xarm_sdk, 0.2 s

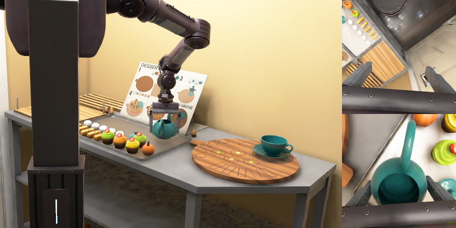R 353 -408 60, -21 2 -98, 12 99 0, 103. L 513 189 591, 0 0 -100, 0 100 0, 110. Base. Camera -1384 -116 665, 94 -17 -29, -16 -99 5
right.set_servo_cartesian([353.3, -408.0, 60.4, -180.0, -12.0, 173.1])
right.set_gripper_position(793)
left.set_servo_cartesian([513.4, 188.8, 591.2, 179.9, -0.1, 180.0])
left.set_gripper_position(850)
base.move(0.0, 0.0, 0.0)

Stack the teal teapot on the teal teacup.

right.set_servo_cartesian([338.2, -437.8, 84.4, -180.1, -12.1, 177.6])
right.set_gripper_position(715)
left.set_servo_cartesian([512.6, 188.8, 591.5, 180.0, 0.0, 180.0])
base.move(0.0, 0.2, 0.0)
